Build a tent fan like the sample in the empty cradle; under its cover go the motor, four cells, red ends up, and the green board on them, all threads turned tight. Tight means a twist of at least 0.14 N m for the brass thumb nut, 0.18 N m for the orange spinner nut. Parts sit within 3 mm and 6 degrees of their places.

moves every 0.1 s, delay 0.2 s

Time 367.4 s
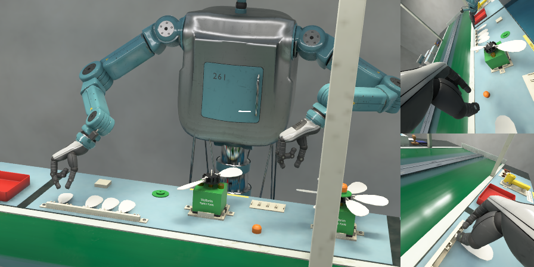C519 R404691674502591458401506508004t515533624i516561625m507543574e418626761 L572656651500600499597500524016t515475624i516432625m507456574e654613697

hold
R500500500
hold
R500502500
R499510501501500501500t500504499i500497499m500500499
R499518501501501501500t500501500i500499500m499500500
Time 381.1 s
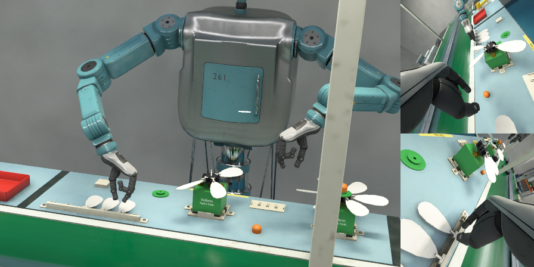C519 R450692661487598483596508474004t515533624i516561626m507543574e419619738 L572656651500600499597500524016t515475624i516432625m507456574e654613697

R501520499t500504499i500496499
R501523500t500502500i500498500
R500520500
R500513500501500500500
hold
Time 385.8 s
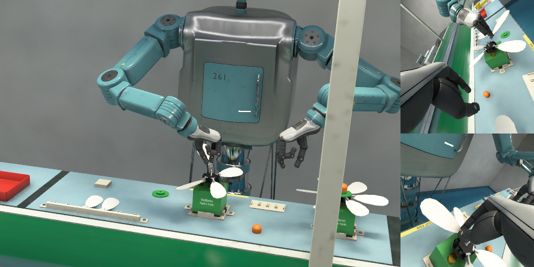C519 R516668681511597524598486515000t515538625i516553626m507544568e439621714 L572656651500600499597500524016t515475624i516432625m507456574e654613697

hold
hold
R503500499499501510500
R506500499498502519500
R505501499498502516500
R501503500
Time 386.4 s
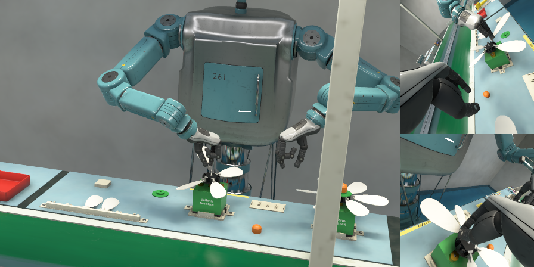C519 R516668681502597523599495514000t516538625i516553626m507544568e441618711 L572656651500600499597500524016t515475624i516432625m507456574e654613697

R499504500
R500504500
R500503500
R500502499
R499502500498499501500
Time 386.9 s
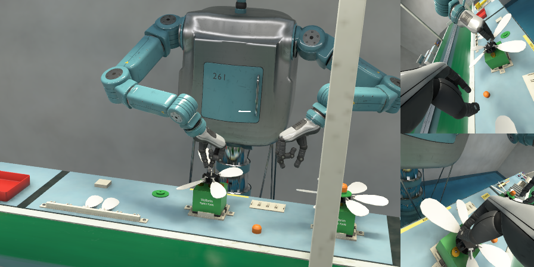C519 R516670680493597522599505513000t516538625i516553626m507544568e443618710 L572656651500600499597500524016t515475624i516432625m507456574e654613697

R500502501495498503500
R502502502491498506500e499492496
R503502503489497509500
R503503504488497510500
R503505505488498509500
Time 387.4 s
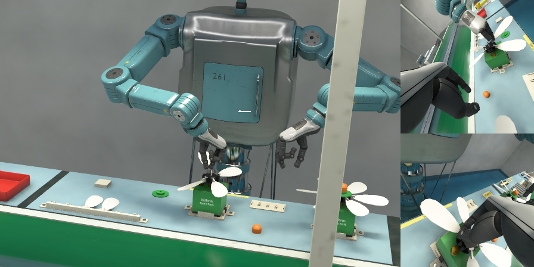C519 R516671681486598513598512514000t516538625i516553626m507544568e443615709 L572656651500600499597500524016t515475624i516432625m507456574e654613697

R503506504490498507500
R502506503492499504500
R501506502494499502500
R500505501495500500500
R500503501
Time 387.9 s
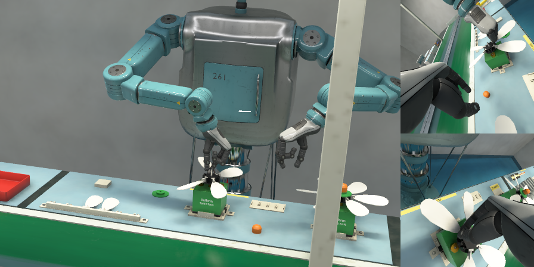C519 R517674682472596496595528514000t516538625i516553626m507544568e443615708 L572656651500600499597500524016t515475624i516432625m507456574e654613697

hold
hold
hold
Rt500503499i500498499
Rt500501500i500501500
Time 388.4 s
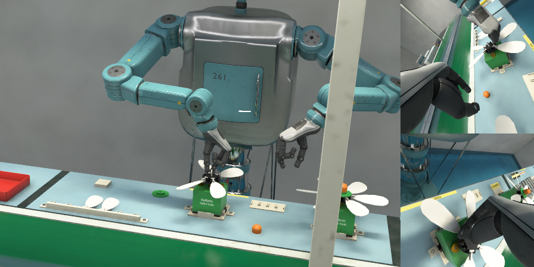C519 R517675682472596492595528513000t516538625i516553626m507544568e443615708 L572656651500600499597500524016t515475624i516432625m507456574e654613697

Rt500499500
Rt500499500i499503501
Rt500498500i499504501
Rt500498499i499505500
Rt500494499i498514500m500500502
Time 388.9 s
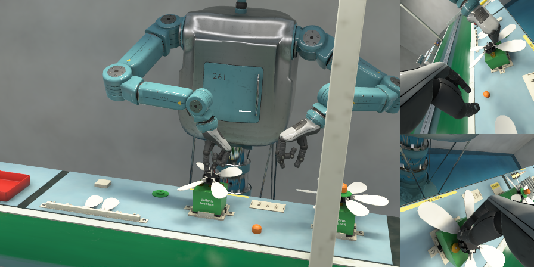C519 R517675682472596493595528513000t515536625i516553626m507544568e443615708 L572656651500600499597500524016t515475624i516432625m507456574e654613697

Rt500497499i498515499m500500504
Ri499513498m500500505
Ri500502498m500499503
Ri501495500m500500502
hold
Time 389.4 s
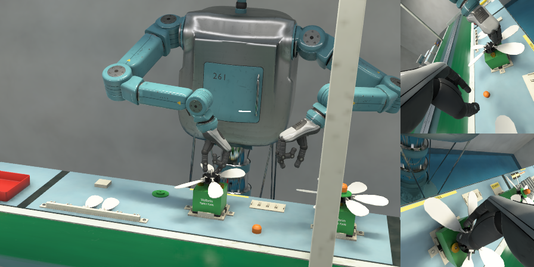C519 R517675682472596493595528513008t515532624i515567625m507543573e443615708 L572656651500600499597500524016t515475624i516432625m507456574e654613697

Rm500500501
Ri500498500
R500496500
R500488500
R497482499
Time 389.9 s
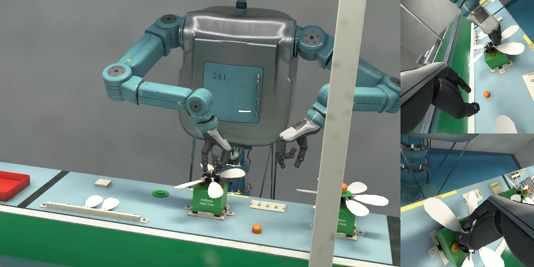C519 R517674682472596493595528513005t515532624i516561625m507543574e443615708 L572656651500600499597500524016t515475624i516432625m507456574e654613697

R493482498
R485488496
R475496493499502499500
R464502490499504498500
R455506488499505497500
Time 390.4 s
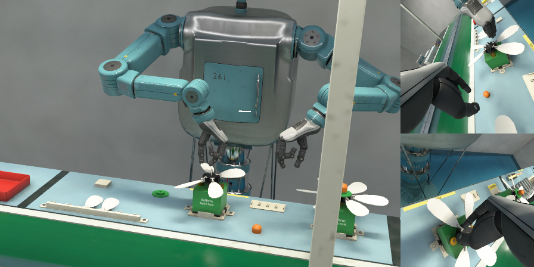C519 R511667681473596492595528512005t515532624i516561625m507543574e438611710 L572656651500600499597500524016t515475624i516432625m507456574e654613697

R450508487498506496500
R449511487497507496500
R449512486496508496500e471495530
R449512487497509496500e475494529
R449512486497509496500
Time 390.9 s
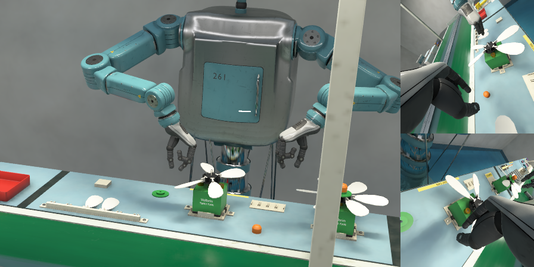C519 R486672675479597491598521500005t515532624i516561625m507543574e422610725 L572656651500600499597500524016t515475624i516432625m507456574e654613697

R450513486496509496500
R450515487496508496500
R450515487496508496500
R451516487496507497500
R452517487496507497500
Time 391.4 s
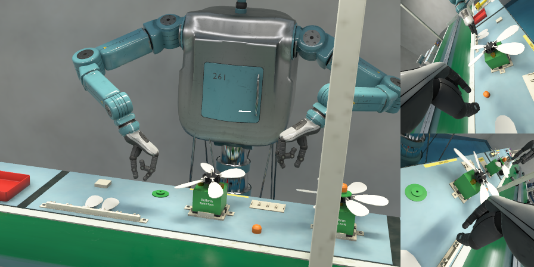C519 R459679669484598487598513483005t515532624i516561625m507543574e414609738 L572656651500600499597500524016t515475624i516432625m507456574e654613697

R456518489497506498500
R463518491498504499500
R475517493499502499500
R487517496499501500500
R495513498
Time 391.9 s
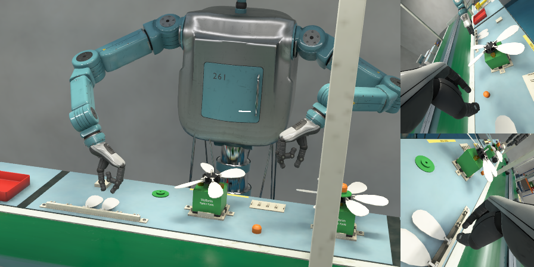C519 R438688665487598484596508474005t515532624i516561625m507543574e415613741 L572656651500600499597500524016t515475624i516432625m507456574e654613697

hold
R500501500
hold
hold
R500510500t500502500i500498500e502502496
